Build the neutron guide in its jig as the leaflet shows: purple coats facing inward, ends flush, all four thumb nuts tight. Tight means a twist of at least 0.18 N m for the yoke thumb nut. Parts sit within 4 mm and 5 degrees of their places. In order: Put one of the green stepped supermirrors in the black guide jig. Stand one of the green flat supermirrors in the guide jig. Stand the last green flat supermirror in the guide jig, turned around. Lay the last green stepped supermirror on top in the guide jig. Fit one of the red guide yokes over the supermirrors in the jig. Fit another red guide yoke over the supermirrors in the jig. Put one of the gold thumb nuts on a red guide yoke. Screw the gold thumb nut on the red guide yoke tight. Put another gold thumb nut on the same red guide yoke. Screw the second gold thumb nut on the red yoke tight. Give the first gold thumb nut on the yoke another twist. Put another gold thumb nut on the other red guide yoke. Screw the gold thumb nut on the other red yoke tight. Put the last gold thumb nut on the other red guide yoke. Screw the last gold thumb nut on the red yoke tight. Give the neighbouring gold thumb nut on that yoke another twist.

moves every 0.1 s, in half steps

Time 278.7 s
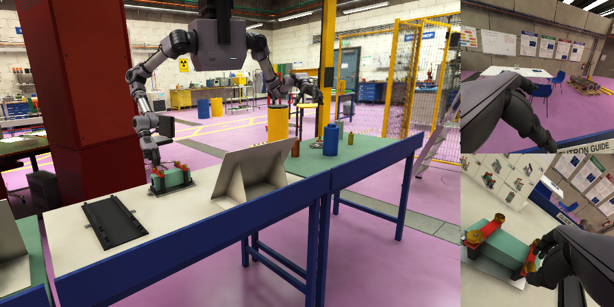C516 R403609583500600500555500417036t515521625i523572625m505572626r489540566l473538559e369504656 L592539581457566439435524572096t515512623i526395624m505394625r484394622l460398603e577535705

hold
R496512498500504500500
R496522496500506502500
R498528496500506502500
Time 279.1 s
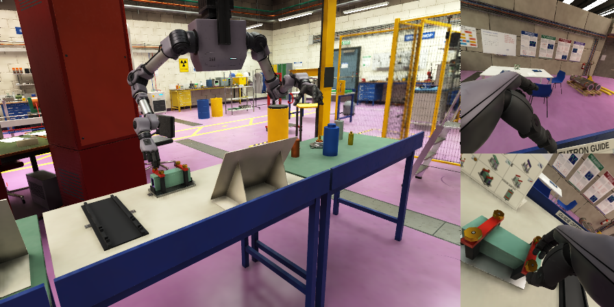C516 R402612582500600500553500415036t515521625i523572625m505572626r489540566l473538559e371506657 L592539581457566439435524572096t515512623i526395624m505394625r484394622l460398603e577535705

R500526498
R500516500
hold
hold
Rt500504500i500499500m500498500
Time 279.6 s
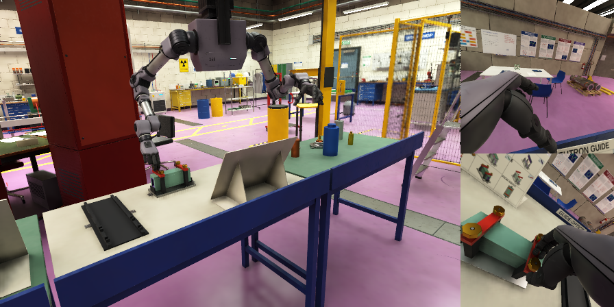C516 R402615582499600500552500415036t515521625i523572625m505572626r489540566l473538559e373510658 L592539581457566439435524572096t515512623i526395624m505394625r484394622l460398603e577535705

Rt500507500i500496500m500495500
Rt500507500m500495500
Rt500506500i500496500m500494500
Rt500501500i500496500m500494500
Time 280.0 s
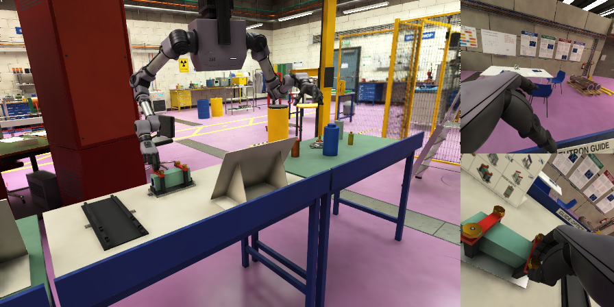C516 R402615582499600500552500415024t515528625i522567625m505566626r489540566l473538559e373510658 L592539581457566439435524572096t515512623i526395624m505394625r484394622l460398603e577535705

R500500500i500496500m500494500
Rt500500499i500496500m500494500
Ri500496500m500499499
Ri500498500m500500499
Rt501515496i500495498m500493497r500500499l500500499
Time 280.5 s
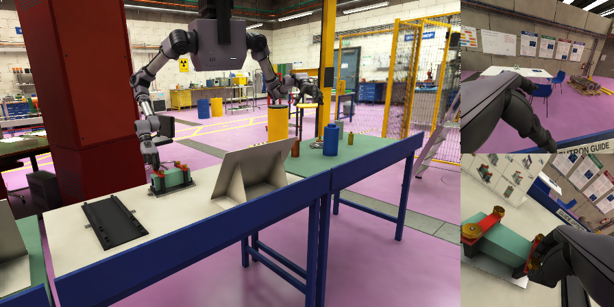C516 R402615582499600500552500415022t515527624i522564626m505562625r489540566l473538559e373510658 L592539580457566439435524572096t515512623i526395624m505394625r484394622l460398603e577535705

Rt503528491i499489496m500486494r500500497l500500497
Ri499488496
Rr500500497l500500498
Rr500500497l500500498
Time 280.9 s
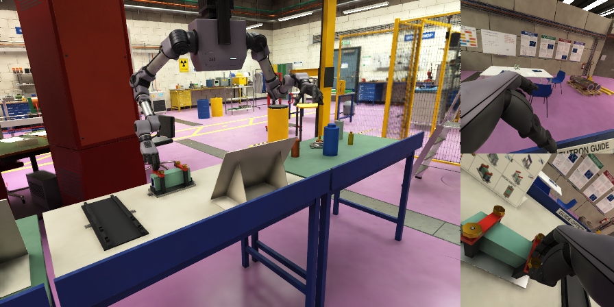C516 R402615582499600500552500415018t514530624i522563625m505561625r489540562l473538556e373510658 L592539581457566439435524572096t515512623i526395624m505394625r484394622l460398603e577535705

Rl500500498
Rr500500497l500500498
hold
R500500500500504500500r500501497l500501498
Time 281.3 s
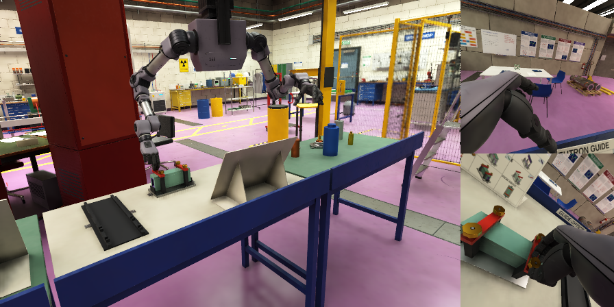C516 R402615582499600500552500415018t514530624i522563625m505561625r489540559l473538554e373510658 L592539581457566439435524572096t515512623i526395624m505394625r484394622l460398603e577535705

R500500498500520500500
R500500498500538500500
R500500500500548500500t504527490i499487495m500487494r500501499l500501498
R500500500500554500500t505530488i499486495m500485493
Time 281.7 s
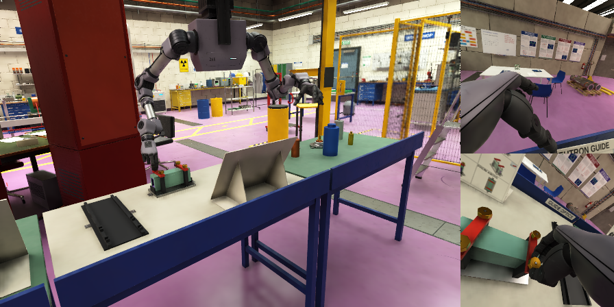C516 R402615582499600501528501404017t513530624i522563625m505561625r488542557l472539552e378513663 L592539581457566439435524572096t515512623i526395624m505394625r484394622l460398603e577535705

R500500500500564500500t506533486i499484494m500484492r500501499
R500500498498574500500t507535485i499483494m500483492r500501499
R500500498498558500500t506527490i499487496m500486494l500501499
R500498498498530500500t507525491i499489496m500488495
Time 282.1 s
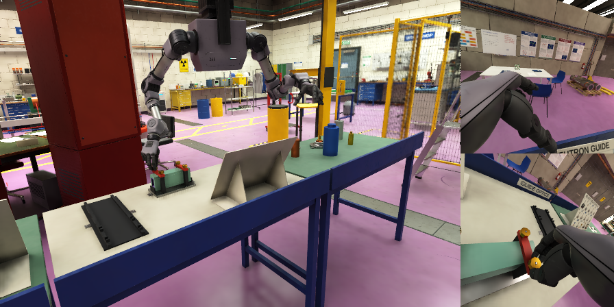C516 R402615582500600500487500401017t512530624i522562625m505561625r488543556l472540550e385518668 L592539581457566439435524572096t515512623i526395624m505394625r484394622l460398603e577535705

R498500500500508500500t508528489i499487495m500486493
R500500500t508532487i499485495m500484493
Rt508535484i499483493m500483491l500500501
Rm500483492
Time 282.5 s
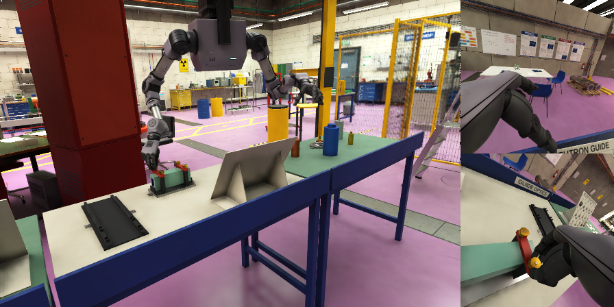C516 R402615582499600500486500401017t513530624i522562625m505561625r488543555l472541551e386518668 L592539581457566439435524572096t515512623i526395624m505394625r484394622l460398603e577535705

R500500498500522500500
R500500498500556500500
R500500498500582500500
R500500498500590500500
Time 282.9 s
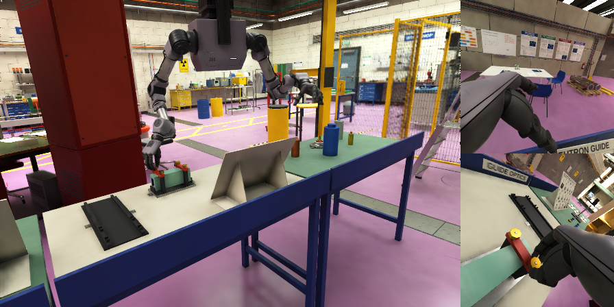C516 R402615582500600500448500415017t513530624i522562625m505560625r488543555l472541551e393523670 L592539581457566439435524572096t515512623i526395624m505394625r484394622l460398603e577535705

R500500498500568500500
R500498498500534500500
Rt510535485i499484494
hold
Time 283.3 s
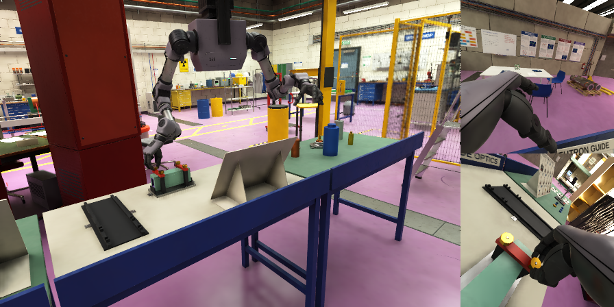C516 R402615582500600500430501428017t512530624i522562625m505561625r488543555l472541551e400528669 L592539581457566439435524572096t515512623i526395624m505394625r484394622l460398603e577535705

hold
Rt511535484
R500500498500508502500
R500500498500540502500
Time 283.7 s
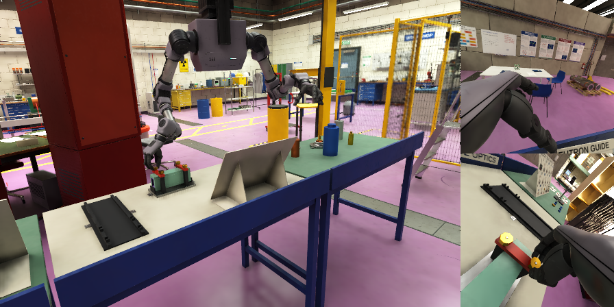C516 R402615582499600501427500431017t513530624i522562625m505560625r488543555l472541551e400529669 L592539581457566439435524572096t515512623i526395624m505394625r484394622l460398603e577535705

R500500498500570500500
R498500498498588500500
R498500498500582500500
R500498498500554502500
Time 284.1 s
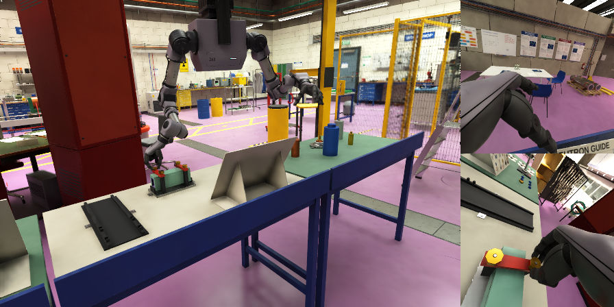C516 R402615582500600500402500479017t511530624i522561624m505561625r488543555l472541551e409536663 L592539581457566439435524572096t515512623i526395624m505394625r484394622l460398603e577535705

R500498498500522502500t513536484
hold
hold
R498500498500538500500
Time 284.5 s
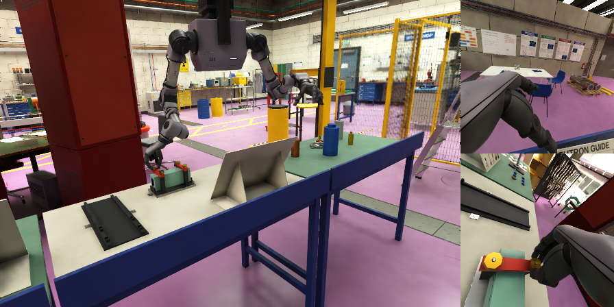C516 R402615582499600500401499484017t511530624i522561625m505561625r488543555l472541551e410537661 L592539581457566439435524572096t515512623i526395624m505394625r484394622l460398603e577535705

R498500498500572498500
R498500498500590500500t515536483
R498500498502584500500
R500498496502556500500
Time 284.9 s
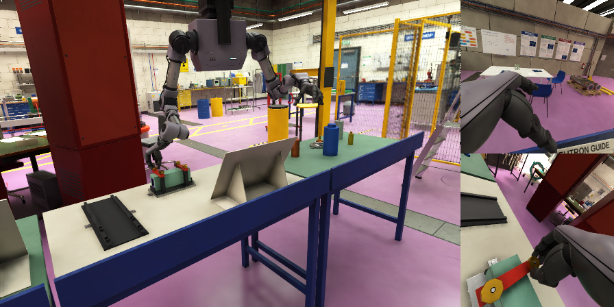C516 R403615583500600501408500540013t511531623i522563625m505555623r488543555l472541551e412541650 L592539581457566439435524572096t515512623i526395624m505394625r484394622l460398603e577535705

R498498492500526502500i498481493m500488494
Rt507533486i499483494m500489494
hold
Rt506525491i499487495m500491495
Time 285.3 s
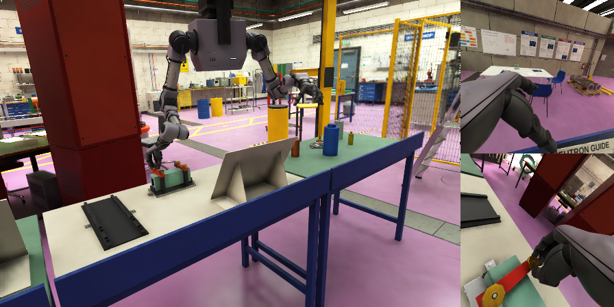C516 R403615583500600501410499544011t509533623i522563625m505555623r488543555l472541551e413542648 L592539581457566439435524572096t515512623i526395624m505394625r484394622l460398603e577535705

Rt504508498i500496499m500497499
Rt503498500i500501500m500501500
Rt503498500
Ri500501500
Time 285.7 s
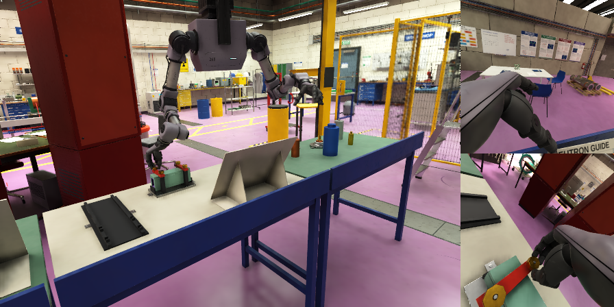C516 R402615583499600501411499545017t508529623i522565625m505557624r488543555l472541551e413542648 L592539581457566439435524572096t515512623i526395624m505394625r484394622l460398603e577535705

Rt503499500i500501500m500500499
Rt503498500i500503500m500502499
R496498492t505495500i501506500m500509500r500499503l500499502
Rt506493501i501507500m500513501r500499505l501498505
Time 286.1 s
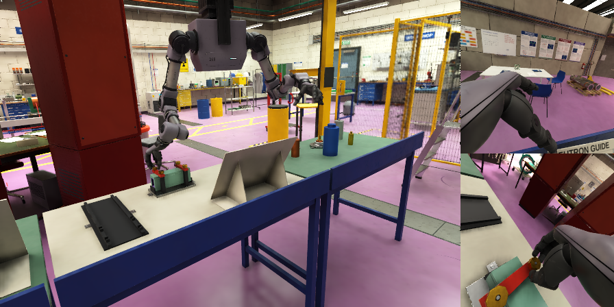C516 R402615582499600500410499545027t513525623i522569625m505564624r488542557l472540552e412542647 L592539581457566439435524572096t515512623i526395624m505394625r484394622l460398603e577535705

Rt504495501m500513501r500499505l501498506
Rt501499501i500501500m500507501r500499506l500498505
R500498502500494498500i500499500m500500501r500499505l500499503
R500494500500488500500r500499504l500500502
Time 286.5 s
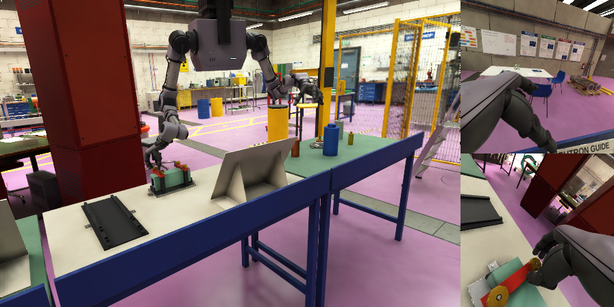C516 R402614582500600500409500542035t515522624i523572625m505573625r489541564l473538558e412542647 L592539580457566439435524572096t515512623i526395624m505394625r484394622l460398603e577535705

R500490500500478500500i500499500l500500501
R500486500500470500500m500499500l500500501
R500466502500470500500
R500444502498476500500t500498500i500502500m500502500
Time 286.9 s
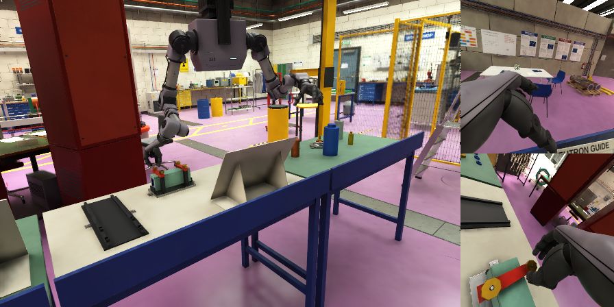C516 R402609582500600500403500524034t515523624i523571625m505571626r489540566l473538559e411541652 L592539581457566439435524572096t515512623i526395624m505394625r484394622l460398603e577535705

R502424500492484506500t500495500i501505500m500505500
R502418502484494513500t500491500i501509500m500508500
R504428504473500521500t500489500i501510500m500510500
R504438506465502527500t500491500i501508500m500508500
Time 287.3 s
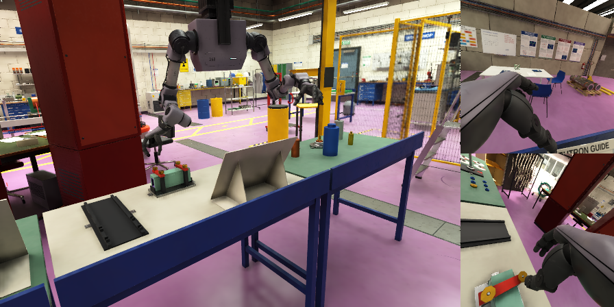C516 R402593582489598486402492520054t515513624i524581625m505581626r489540566l473538559e410538660 L592539580457566439435524572096t515512623i526395624m505394625r484394622l460398603e577535705

R506446508461500531500
R506450506461500531500
R506450506459500531500
R504452504459500529500
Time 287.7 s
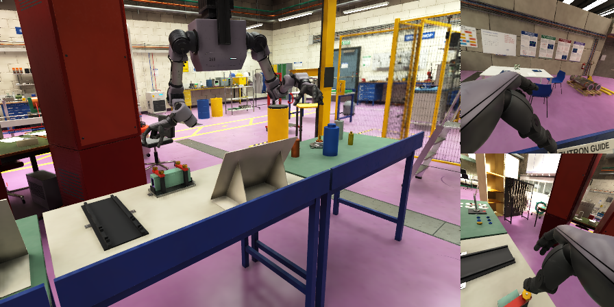C516 R402582582469587461406478524060t515509624i524584625m505584626r489540566l473538559e420536671 L592539581457566439435524572096t515512623i526395624m505394625r484394622l460398603e577535705

R504458506465500527500
R504466504469500523500
R504476502477500517500
R500484500486500512500
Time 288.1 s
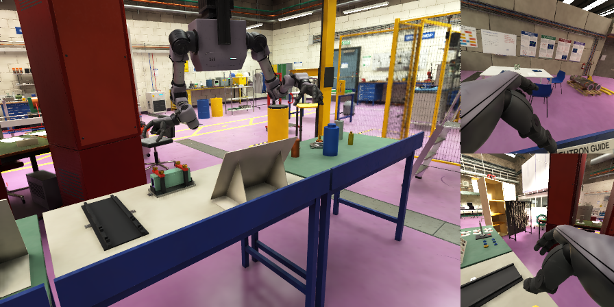C516 R402575582457573446410469529060t515509624i524584625m505584626r489540566l473538559e424534676 L592539581457566439435524572096t515512623i526395624m505394625r484394622l460398603e577535705

R500492500492500506500
hold
hold
hold
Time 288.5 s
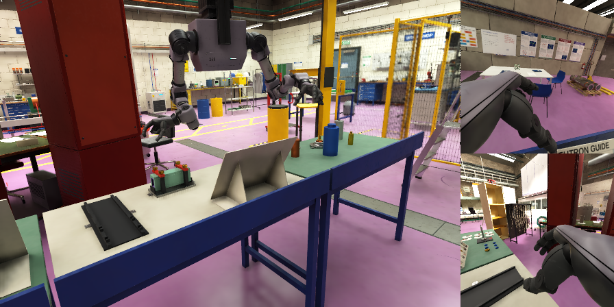C516 R402574582456571444410468530060t515509624i524584625m505584626r489540566l473538559e425534677 L592539581457566439435524572096t515512623i526395624m505394625r484394622l460398603e577535705

hold
hold
hold
hold
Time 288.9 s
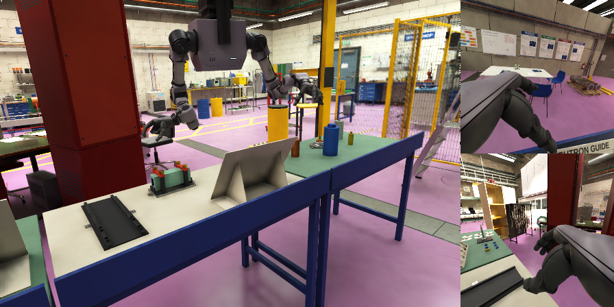C516 R402574582456571444410468530060t515509624i524584625m505584626r489540566l473538559e425534677 L592539581457566439435524572096t515512623i526395624m505394625r484394622l460398603e577535705

hold
